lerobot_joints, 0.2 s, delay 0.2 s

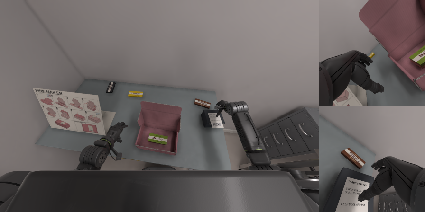R joints 3 34 0 95 20 -61 26, 506 -400 120, 3 3 -100, 94 -34 2, 81, tips 13 -8 104, 18 86 105, 4 87 105, -11 87 102, -24 86 87. L joints -40 13 2 139 15 -45 -4, 326 199 163, 27 -6 -96, -94 20 -28, 70, tips 12 2 104, 17 -80 106, 3 -81 106, -11 -81 102, -23 -79 90. Torso joints 928. Base. Head 0 56. Camera 122 -1 736, 56 0 -83, 0 -100 0
{"right_j1.pos": 2.9, "right_j2.pos": 33.7, "right_j3.pos": 0.0, "right_j4.pos": 94.8, "right_j5.pos": 20.2, "right_j6.pos": -61.1, "right_j7.pos": 25.9, "right_grip.pos": 100, "right_thumb_x.pos": 13.0, "right_thumb_y.pos": -7.5, "right_thumb_z.pos": 103.9, "right_index_x.pos": 18.0, "right_index_y.pos": 86.5, "right_index_z.pos": 105.2, "right_middle_x.pos": 3.7, "right_middle_y.pos": 87.0, "right_middle_z.pos": 105.4, "right_ring_x.pos": -10.5, "right_ring_y.pos": 87.3, "right_ring_z.pos": 102.3, "right_little_x.pos": -23.6, "right_little_y.pos": 85.6, "right_little_z.pos": 87.1, "left_j1.pos": -40.2, "left_j2.pos": 13.3, "left_j3.pos": 1.8, "left_j4.pos": 139.4, "left_j5.pos": 15.0, "left_j6.pos": -45.5, "left_j7.pos": -4.4, "left_grip.pos": 86, "left_thumb_x.pos": 12.3, "left_thumb_y.pos": 1.7, "left_thumb_z.pos": 104.3, "left_index_x.pos": 17.5, "left_index_y.pos": -80.4, "left_index_z.pos": 105.7, "left_middle_x.pos": 3.1, "left_middle_y.pos": -80.6, "left_middle_z.pos": 105.5, "left_ring_x.pos": -10.6, "left_ring_y.pos": -80.7, "left_ring_z.pos": 102.1, "left_little_x.pos": -22.9, "left_little_y.pos": -79.2, "left_little_z.pos": 90.1, "t1.pos": 927.7, "forward.pos": 0.0, "left.pos": 0.0, "turn_left.pos": 0.0, "pan.pos": 0.0, "tilt.pos": 55.9}

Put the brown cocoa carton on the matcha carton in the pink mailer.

{"right_j1.pos": 25.5, "right_j2.pos": 24.6, "right_j3.pos": -8.0, "right_j4.pos": 65.4, "right_j5.pos": 16.4, "right_j6.pos": -53.3, "right_j7.pos": 23.7, "right_grip.pos": 100, "right_thumb_x.pos": 13.1, "right_thumb_y.pos": -7.6, "right_thumb_z.pos": 103.9, "right_index_x.pos": 18.0, "right_index_y.pos": 86.0, "right_index_z.pos": 104.6, "right_middle_x.pos": 3.7, "right_middle_y.pos": 86.7, "right_middle_z.pos": 104.7, "right_ring_x.pos": -10.5, "right_ring_y.pos": 87.5, "right_ring_z.pos": 102.3, "right_little_x.pos": -23.7, "right_little_y.pos": 85.1, "right_little_z.pos": 87.1, "left_j1.pos": -40.2, "left_j2.pos": 13.4, "left_j3.pos": 1.8, "left_j4.pos": 139.3, "left_j5.pos": 15.1, "left_j6.pos": -45.5, "left_j7.pos": -4.4, "left_grip.pos": 86, "left_thumb_x.pos": 12.3, "left_thumb_y.pos": 1.6, "left_thumb_z.pos": 104.3, "left_index_x.pos": 17.4, "left_index_y.pos": -80.5, "left_index_z.pos": 105.6, "left_middle_x.pos": 3.1, "left_middle_y.pos": -81.5, "left_middle_z.pos": 105.5, "left_ring_x.pos": -10.6, "left_ring_y.pos": -80.8, "left_ring_z.pos": 102.1, "left_little_x.pos": -23.3, "left_little_y.pos": -80.9, "left_little_z.pos": 89.2, "t1.pos": 927.7, "forward.pos": 0.0, "left.pos": 0.0, "turn_left.pos": 0.0, "pan.pos": 0.0, "tilt.pos": 55.9}
